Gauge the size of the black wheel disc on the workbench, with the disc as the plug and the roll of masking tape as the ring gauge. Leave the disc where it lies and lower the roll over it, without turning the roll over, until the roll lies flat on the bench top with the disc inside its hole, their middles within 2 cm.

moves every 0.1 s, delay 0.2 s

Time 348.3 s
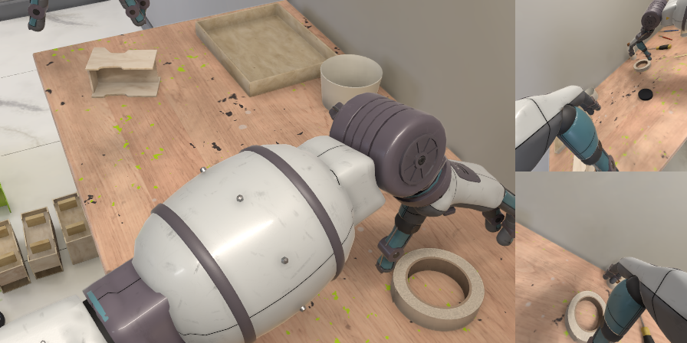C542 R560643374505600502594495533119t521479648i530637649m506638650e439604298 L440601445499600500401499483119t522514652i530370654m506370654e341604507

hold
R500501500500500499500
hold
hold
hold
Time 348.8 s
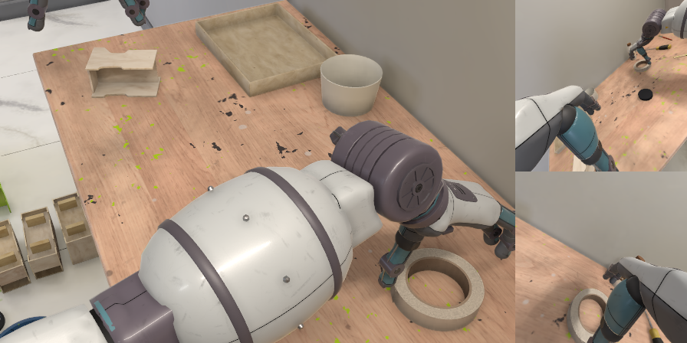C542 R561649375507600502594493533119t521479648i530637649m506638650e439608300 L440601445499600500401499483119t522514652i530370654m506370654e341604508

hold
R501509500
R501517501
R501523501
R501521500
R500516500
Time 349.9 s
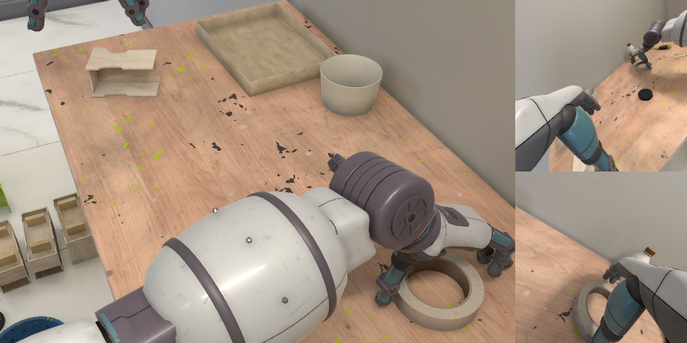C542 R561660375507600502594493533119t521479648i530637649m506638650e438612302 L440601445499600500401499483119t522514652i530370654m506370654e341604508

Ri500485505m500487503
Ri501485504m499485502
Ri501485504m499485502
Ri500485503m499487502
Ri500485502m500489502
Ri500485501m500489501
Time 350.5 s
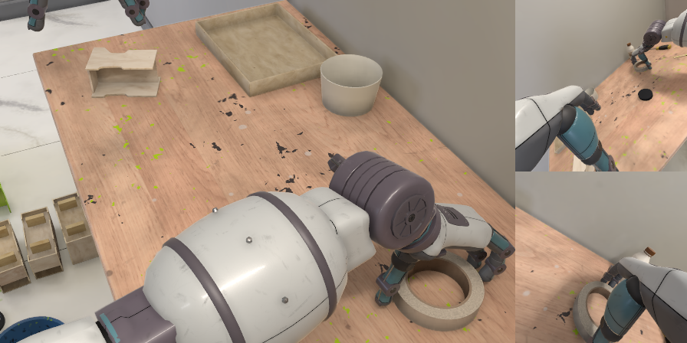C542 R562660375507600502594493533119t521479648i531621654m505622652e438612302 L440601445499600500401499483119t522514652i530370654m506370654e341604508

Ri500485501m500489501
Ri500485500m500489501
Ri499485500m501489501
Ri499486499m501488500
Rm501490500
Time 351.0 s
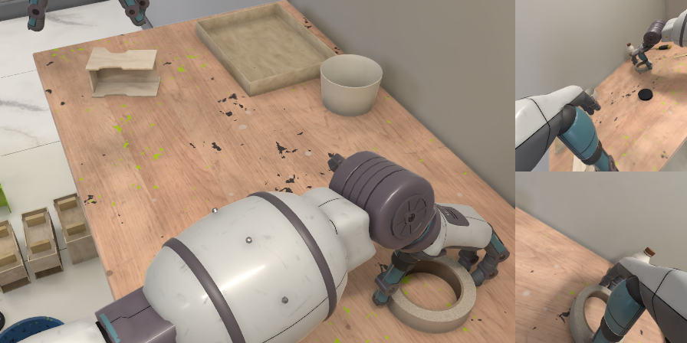C542 R562660375507600503594493533112t522474646i531605656m505608655e438612302 L440601445499600500401499483119t522514652i530370654m506370654e341604508

Rt498507502i499489500m501492500
hold
R500497500
R500490500500500500500
R496480502500500499500
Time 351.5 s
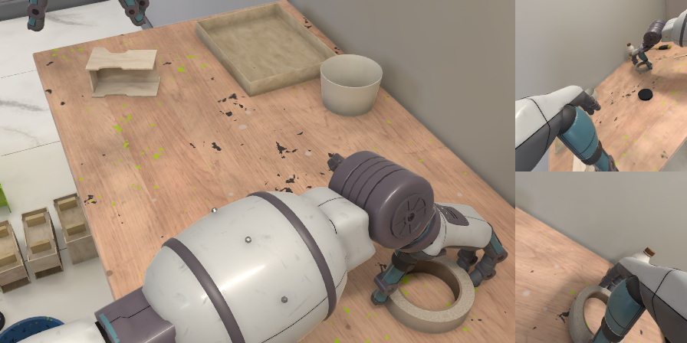C542 R561660375507600502594493533112t522473646i530604656m505606656e438612302 L440601445499600500401499483119t522514652i530370654m506370654e341604508

R488470505501500498500
R476469511501500497500
R464476516501500497500e500499464
R454488521501499497500
R451496522501499498500
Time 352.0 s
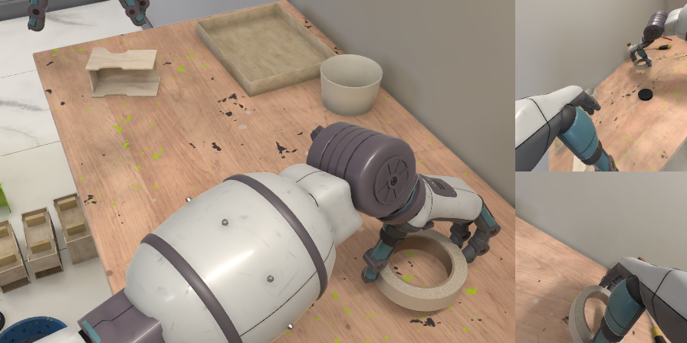C542 R555648378511599503594489533112t522474646i530604656m505607656e438610294 L440601445499600500401499483119t522514652i530370654m506370654e341604508

R450500523502499498500
R451501524502500498500
R451501523501500498500
R451500524501500498500
R451501523501500498500
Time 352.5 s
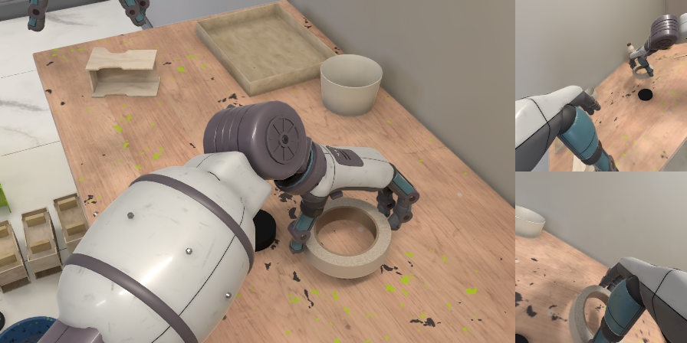C542 R531647389516598506593483533112t522474646i530604656m505607656e437615280 L440601445499600500401499483119t522514652i530370654m506370654e341604508

R450501523501500498500e497513499
R454502522501499498500
R460504519501499498500
R471506514
R481509509500500499500
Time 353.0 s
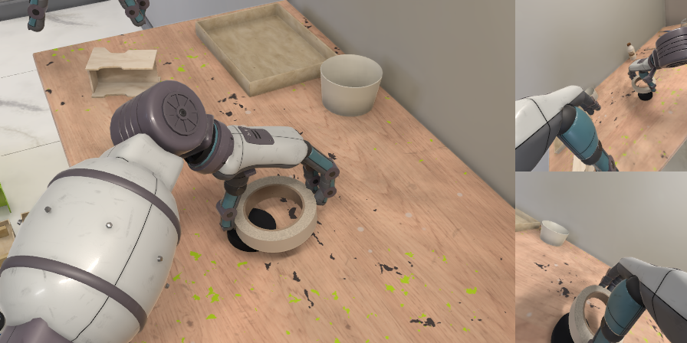C542 R508647400522597508592477533112t522474646i530604656m505607656e436620278 L440601445499600500401499483119t522514652i530370654m506370654e341604508

R491508505
hold
R500501500
hold
hold
hold
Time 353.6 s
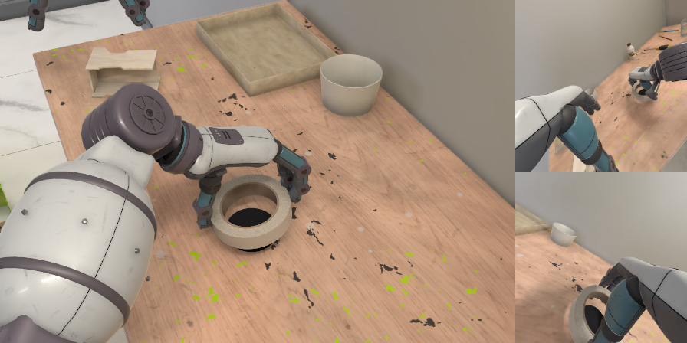C542 R501650403523597508591476533112t522474646i530604656m505607656e435623279 L440601445499600500401499483119t522514652i530370654m506370654e341604508

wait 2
R499501500
R498502499498500498500
R497504499498500497500
R498505500
R499507500
R500506500
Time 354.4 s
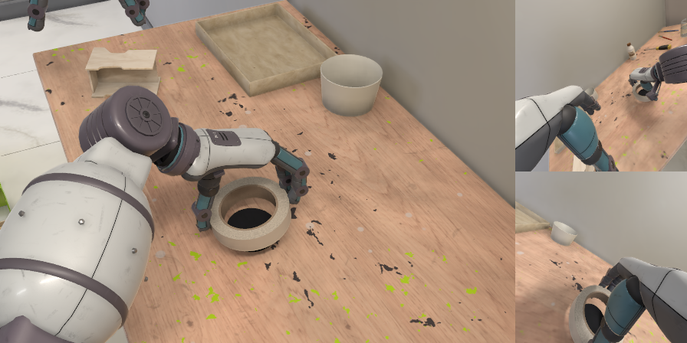C542 R500651403525597507591474533112t522474646i530604656m505607656e435623279 L440601445499600500401499483119t522514652i530370654m506370654e341604508

R500506500499500501500
R501504500499500502500
R502504501498500504500
R504504501498501506500
R504505502497500507500
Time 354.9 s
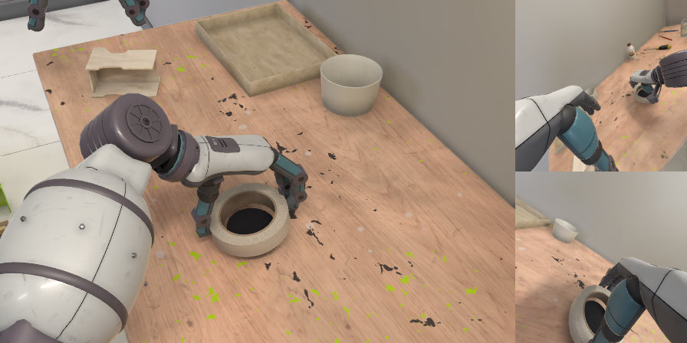C542 R500654403524597506591475533112t522474646i530604656m505607656e435624279 L440601445499600500401499483119t522514652i530370654m506370654e341604508

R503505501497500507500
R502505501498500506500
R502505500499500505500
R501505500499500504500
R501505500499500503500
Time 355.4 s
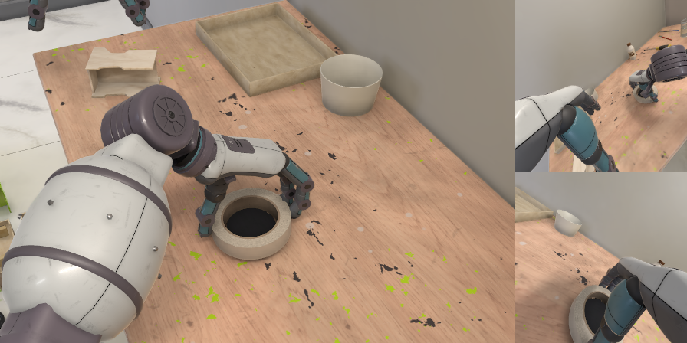C542 R501657403513599501593487534112t522474646i530604656m505607656e436622283 L440601445499600500401499483119t522514652i530370654m506370654e341604507

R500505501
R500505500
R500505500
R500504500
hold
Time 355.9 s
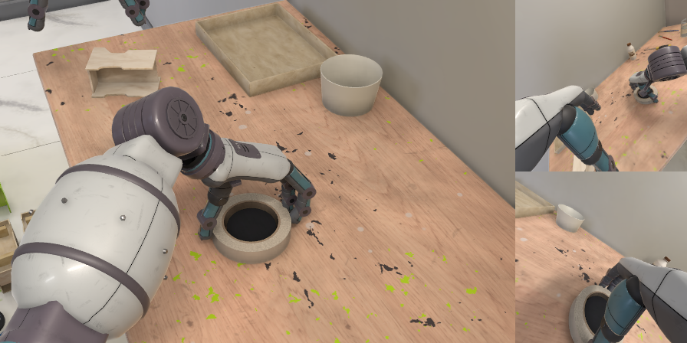C542 R501660404509600500594491534112t522474646i530604656m505607656e436623285 L440601445499600500401499483119t522514652i530370654m506370654e341604508

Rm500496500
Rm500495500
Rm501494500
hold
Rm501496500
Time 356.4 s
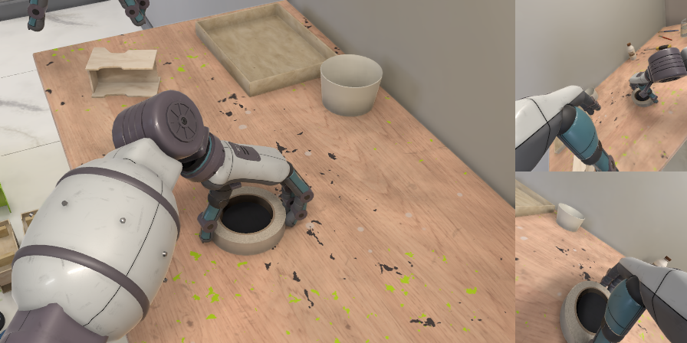C542 R501661404509600500594491534107t521475646i530605656m506599656e435623284 L440601445499600500401499483119t522514652i530370654m506370654e341604508

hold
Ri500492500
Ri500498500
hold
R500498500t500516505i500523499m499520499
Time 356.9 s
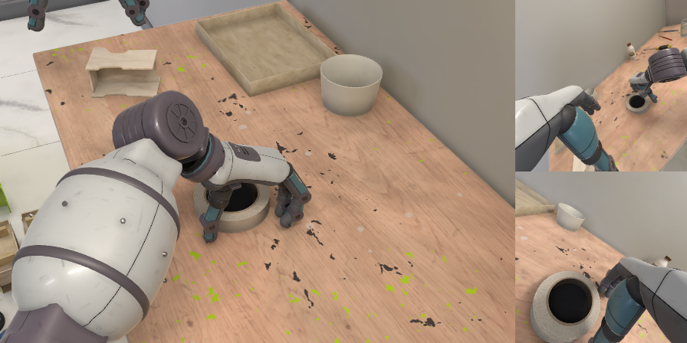C542 R501661404509600500594491534094t521480648i529593656m507593656e435623284 L440601445499600500401499483119t522514652i530370654m506370654e341604508

R500491500i500526499m499525499
R499482502t501511504i500525498m499525498
R495473508501500501500t501501502i500515499m499517499
R488471517t501493500i500512499m500513500e503490515
R480481527501500502500t500491498i500510498m500511499
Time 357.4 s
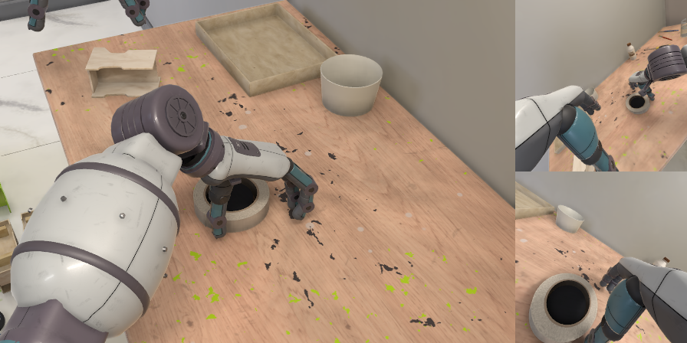C542 R501658404509600500594491534103t521494653i530617655m506617655e436621285 L440601445499600500401499483119t522514652i530370654m506370654e341604508

R475495533t500488495i500509495m500511496
R478502529501500501500t500489495i500509495m500509495
R485502520t500492496
R493500509t500497498
Rm500501500
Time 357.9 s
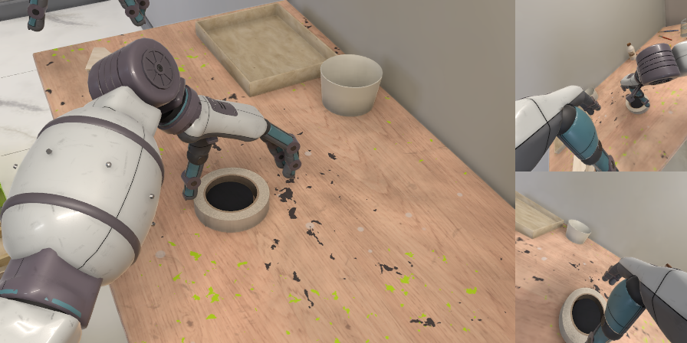C542 R492650416507600502594493534119t521481649i530634651m506635651e437619294 L440601445499600500401499483119t522514652i530370654m506370654e342604507

R500500500
hold
hold
R500500500
hold
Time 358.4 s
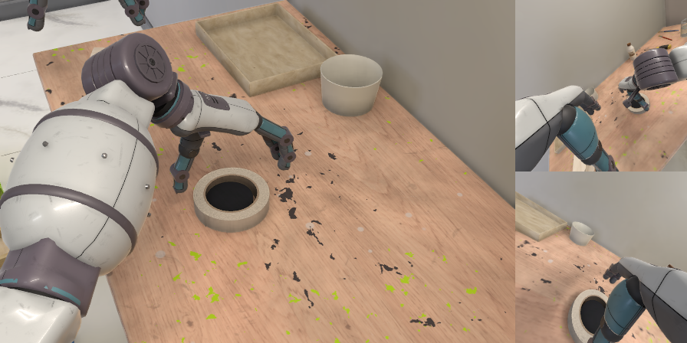C542 R490650419507600502594493534119t521478647i530638649m506638650e437619296 L440601445499600500401499483119t522514652i530370654m506370654e341604508

hold
R500501500
R500508499
R500516498
R500521498
R501520499
R500516500
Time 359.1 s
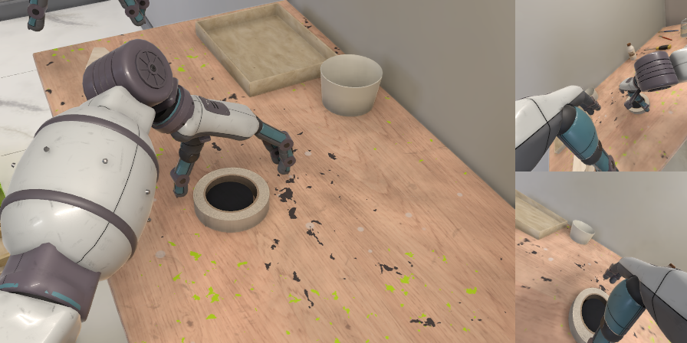C542 R490653418507600502594493534119t521478647i530638649m506638650e436621296 L440601445499600500401499483119t522514652i530370654m506370654e341604508

R500511500e500500499
R500505500
hold
hold
Ri501497502m500495502
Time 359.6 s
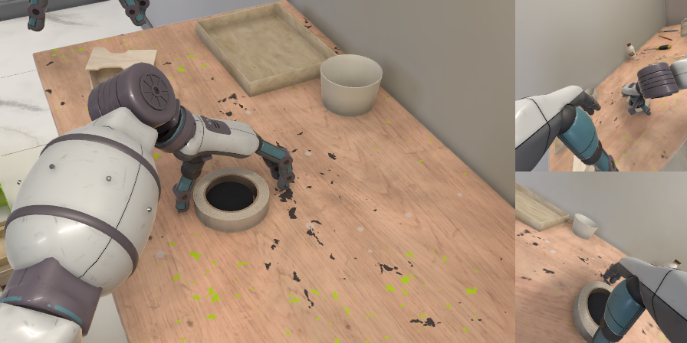C542 R490660418507600502594493534119t521478647i530638649m506638650e436622295 L440601445499600500401499483119t522514652i530370654m506370654e341604508

Ri501492503m500491502
Ri501491503m499491502
Ri501491503m499491501
Ri500491502m499491501
Ri500491502m500491501
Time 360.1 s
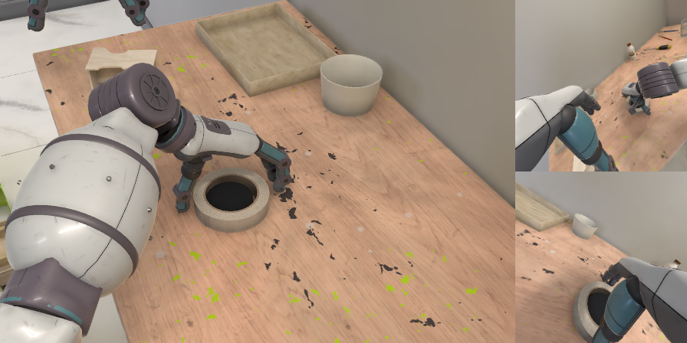C542 R490660418507600502594493534119t521478647i531630652m505629652e436622295 L440601445499600500401499483119t522514652i530370654m506370654e341604508

Ri500491502m500492501
Ri500491502m500493501
Ri500491501m500493501
Ri499491501m500493501
Ri499491501m500493501
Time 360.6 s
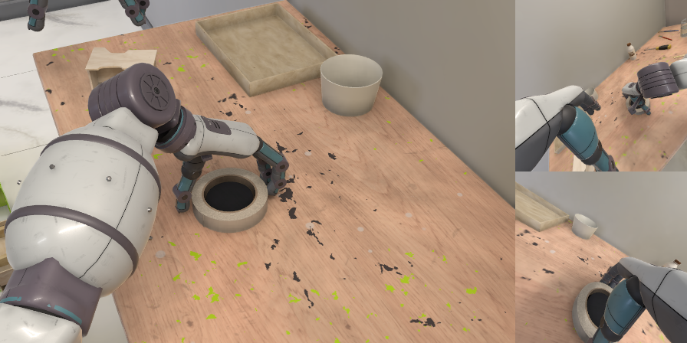C542 R490660418507600502594493534118t521478647i531616655m505617654e436622295 L440601445499600500401499483119t522514652i530370654m506370654e341604508

Ri499491500m500493500
Ri500491500m500493500
Ri500491500m501492500
Ri500491500m501493500
Ri500491500m501493500
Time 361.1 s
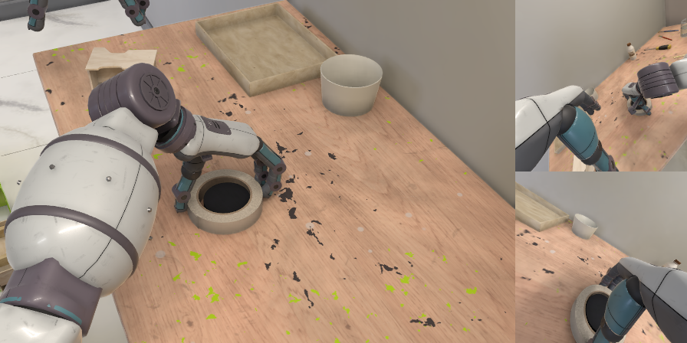C542 R490660418507600502594493534111t522476647i530606656m505608655e436623295 L440601445499600500401499483119t522514652i530370654m506370654e341604508

Rm501492499
Rt499504501
R501500498
R503500496
R504500494
R505500493
R507500491
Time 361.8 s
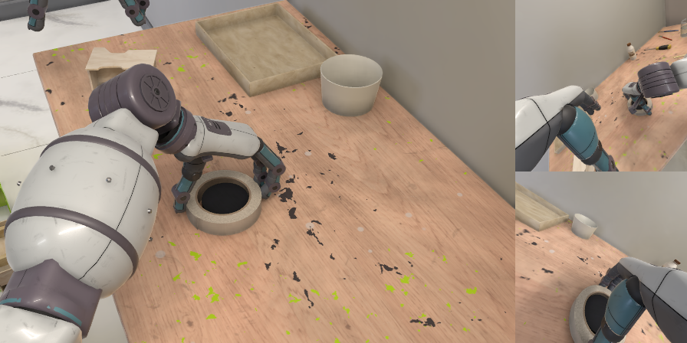C542 R491660417507600502594493534110t522474646i531603656m506605655e436622294 L440601445499600500401499483119t522514652i530370654m506370654e341604508

R508500489
R510500487
R510500485
R512500483
R511500484
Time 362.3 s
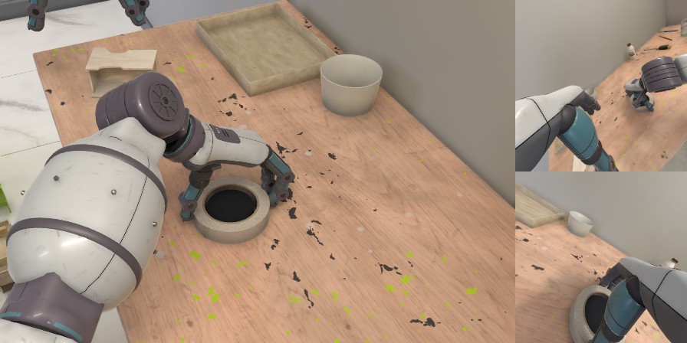C542 R494660413507600502594492534110t522474646i531603656m506605655e436622290 L440601445499600500401499483119t522514652i530370654m506370654e341604508

R511500485
R510500486
R508500489
R505500493
hold
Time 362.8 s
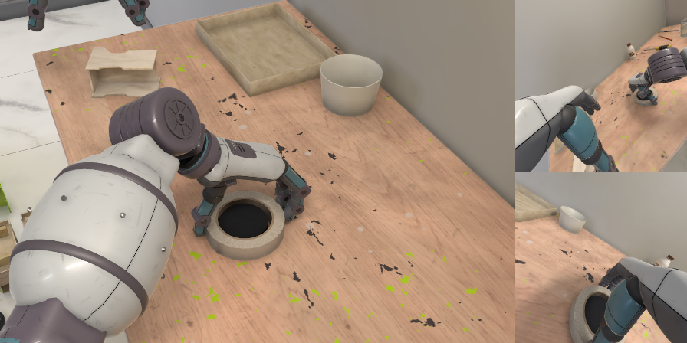C542 R500660405507600503594493534110t522474646i531603656m506605655e436621284 L440601445499600500401499483119t522514652i530370654m506370654e341604508

hold
R500500500
hold
Rt499504501i500494500m500494499
R500501500t500502501i500498500m500498500
Rt500499500i500501500m500501500
Rt500499500
R500500500t500499499i500501500m500501500
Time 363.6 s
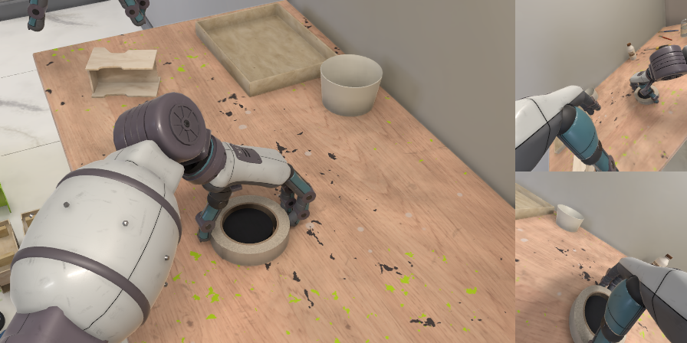C542 R501660403507600503594493534111t523474645i531604656m506605655e436621283 L440601445499600500401499483119t522514652i530370654m506370654e341604508

Rt498500499i500501500m500501500
R500499500t500498498i500503500m500502500
R500498500t503494496i500509500m500507500
R500496500t497492495i499517500m500513500
R500492500t498492492i499522497m500519500
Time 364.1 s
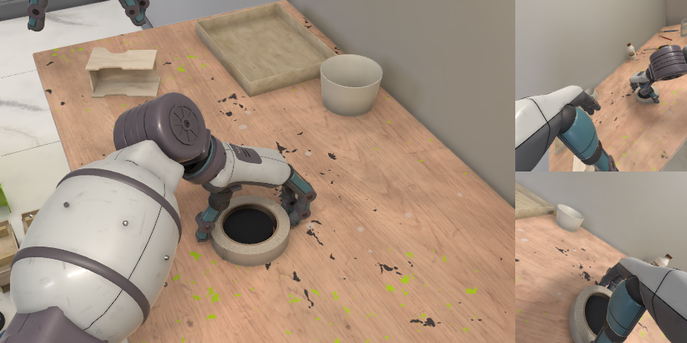C542 R501660403507600503594493534116t522471644i531607656m506608655e436621283 L440601445499600500401499483119t522514652i530370654m506370654e341604508

R500487500t498492491i499523492m500521497
R500477500t501492491i499518491m500519494
R499469500i500519489m500517490
R492459497i500514491m500514491e504483499
R482456494i500508494m500510494e503483494
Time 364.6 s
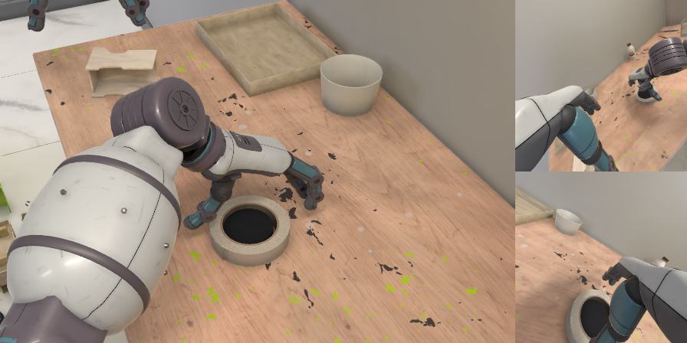C542 R501653403507600503594493534119t521458632i530637650m506636651e437618283 L440601445499600500401499483119t522514652i530370654m506370654e341604508

R478461492i500503497
R478473492m500502499
R485488495
R494495498t500501501
Rt500502502
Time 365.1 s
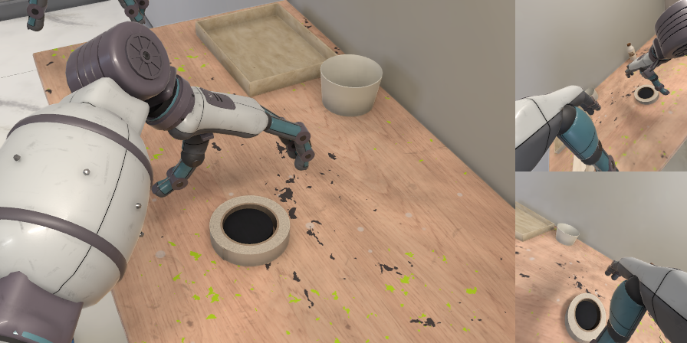C542 R492636400507600503594492534119t522456630i530647642m506648643e438611279 L440601445499600500401499483119t522514652i530370654m506370654e341604508

Rt500503502
Rt500503502
Rt500503502
Rt500503503
Rt500503503
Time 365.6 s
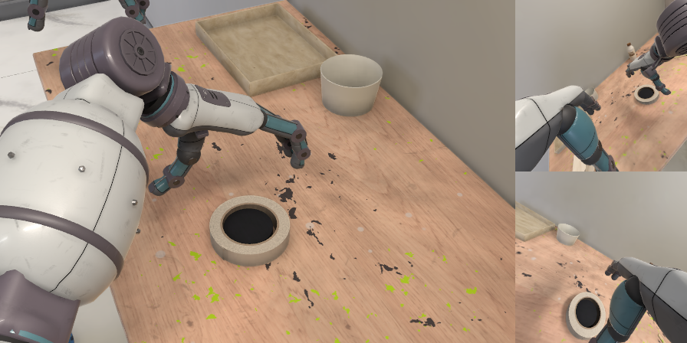C542 R492635400507600502594493534119t522459632i530648642m506648643e438610279 L440601445499600500401499483119t522514652i530370654m506370654e341604508

Rt499502503
Rt499501503
Rt500502503
Rt500503503
Rt500503502
Rt500504502
hold
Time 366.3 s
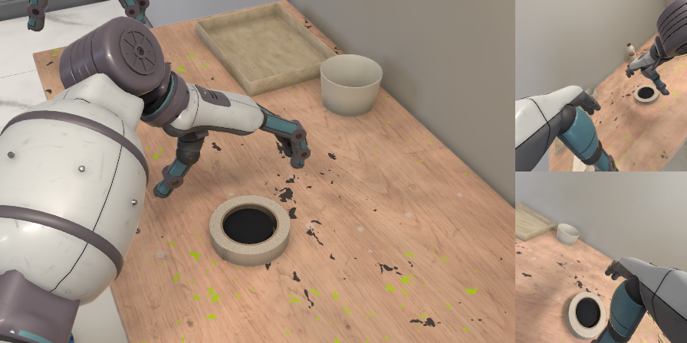C542 R492635400507600502594493534119t522464639i530648642m506648643e438610279 L440601445499600500401499483119t522514652i530370654m506370654e341604508

hold
hold
hold
hold
hold
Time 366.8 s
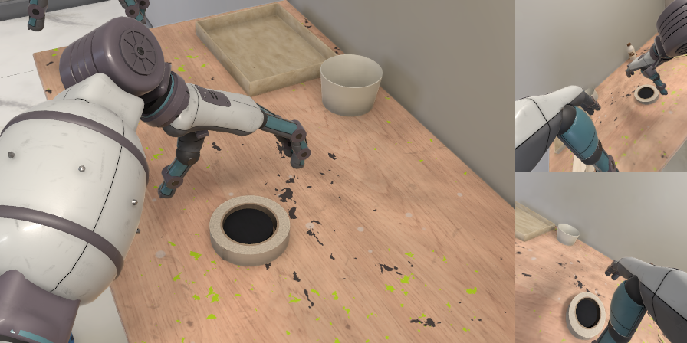C542 R492635400507600502594493534119t522468641i530648642m506648643e438610279 L440601445499600500401499483119t522514652i530370654m506370654e341604508

hold
hold
hold
hold
hold
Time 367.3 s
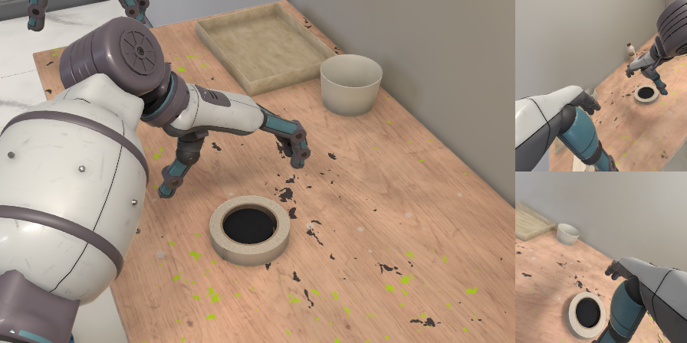C542 R492635400507600502594493534119t522468641i530648642m506648643e438610279 L440601445499600500401499483119t522514652i530370654m506370654e341604508

done
